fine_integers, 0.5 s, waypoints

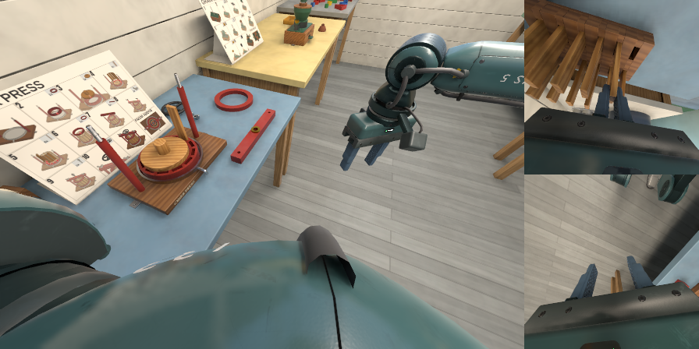R 447 -120 899, 0 0 -100, -49 87 0, 54. L 56 650 866, -56 7 -82, -11 -99 -1, 9. Base. Head 14 51. Camera 103 19 1219, 61 16 -77, 25 -97 0
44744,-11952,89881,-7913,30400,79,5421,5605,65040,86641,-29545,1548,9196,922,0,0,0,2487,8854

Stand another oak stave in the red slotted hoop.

44743,-11956,89878,-7914,30400,81,5421,8075,63912,94502,-29815,416,8996,38,-11,0,2,2471,8854
